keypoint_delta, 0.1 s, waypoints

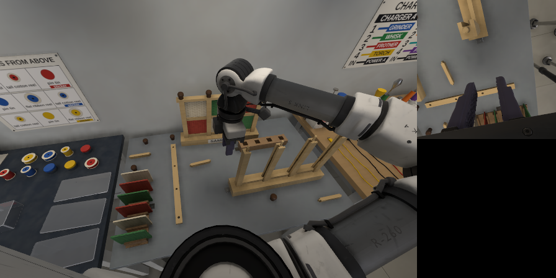R 58 405 332, 1 100 -3, 19 -3 -98, 28. Base. Head 14 48. Camera 1453, 0 74 67, 100 0 0

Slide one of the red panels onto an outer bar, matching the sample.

R438511488504501484504495484 B500500500
